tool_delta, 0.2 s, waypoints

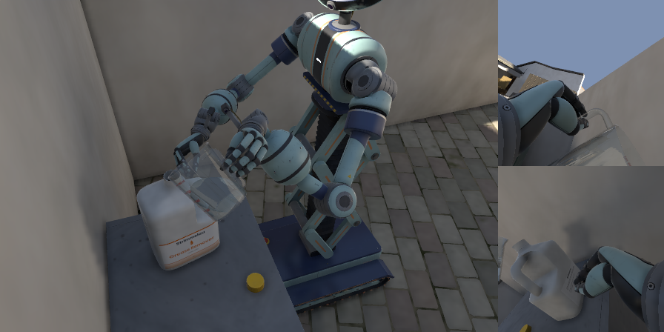R -182 771 843, 30 35 -89, -95 -1 -32, 0, tips 14 41 124, 21 51 125, 4 49 125, -12 51 122. L -47 510 575, -53 17 -83, -57 65 50, 4, tips 16 -37 124, 22 -56 125, 5 -57 124, -12 -58 120. Camera 902, -1 67 75, 100 1 0

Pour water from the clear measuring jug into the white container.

R500500500t501504499i499497499m500500499r500501500 L502504500501499508496t512470485i498513494m500509496r500503499
